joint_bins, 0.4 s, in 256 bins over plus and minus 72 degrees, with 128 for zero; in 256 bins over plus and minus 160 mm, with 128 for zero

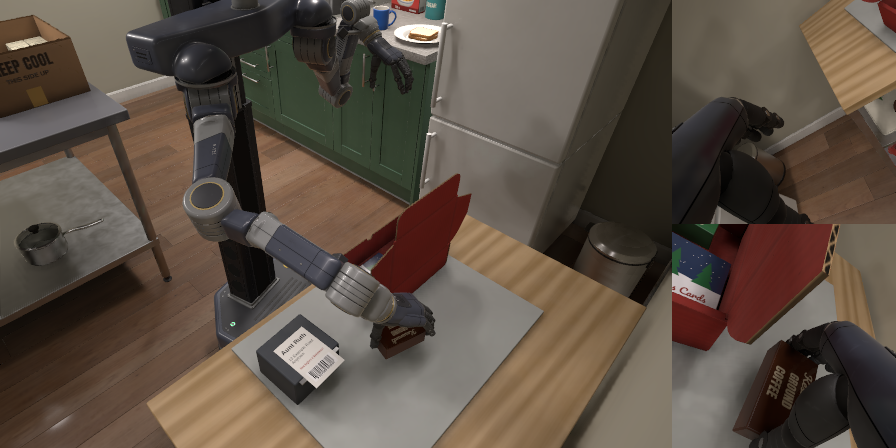R joints 45 75 -83 38 111 -70 -74, 616 -340 872, 0 0 -100, 52 86 0, 94, tips 15 -5 125, 21 107 124, 4 101 126, -13 102 122, -28 99 105. L joints 101 45 -28 140 91 -115 2, 266 323 1059, 14 -3 -99, -98 17 -14, 96, tips 15 11 123, 21 -105 125, 4 -105 125, -13 -105 122, -28 -103 103. Torso joints 569. Base. Camera 793 -863 1618, -39 65 -65, 86 51 -1

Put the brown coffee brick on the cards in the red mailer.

129 130 129 130 127 126 131 209 128 128 128 128 128 128 128 128 128 128 128 128 128 128 128 128 128 128 128 128 128 128 255 128 128 128 128 128 128 128 128 128 128 128 128 128 128 128 128 128 128 128
